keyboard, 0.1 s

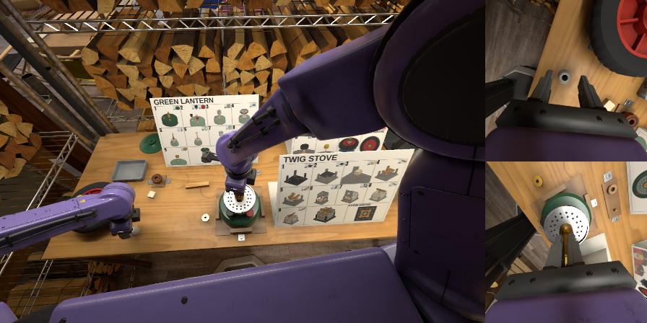R -11 522 237, 0 100 0, 21 0 98, 11. L -395 642 152, -33 94 -10, -27 0 96, 50. Base. Camera 714, 0 84 55, 100 0 0

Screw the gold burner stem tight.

R> z12
